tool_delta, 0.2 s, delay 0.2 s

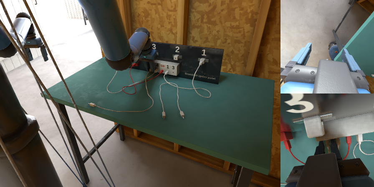R 26 489 1045, 17 94 29, 86 0 -50, 22. L -638 415 1123, 0 100 0, 98 0 -21, 94. Base. Camera 546, -4 53 85, 100 7 0

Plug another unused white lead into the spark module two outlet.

R499500501500501500478 L500500500
